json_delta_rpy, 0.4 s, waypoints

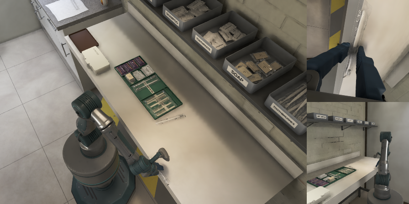R 275 -404 10, 51 0 -86, 86 1 51, 21. Base. Camera -61 -843 1422, 32 49 -81, 84 -55 0

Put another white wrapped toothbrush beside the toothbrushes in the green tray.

{"arm": {"position": {"x": -5.5, "y": 0.1, "z": -1.2}, "rotation": {"roll": -0.5, "pitch": 0.6, "yaw": 0.5}, "grip": 0.00}, "base": {"forward": -0.1, "left": 0.0, "turn_left": 0.0}}
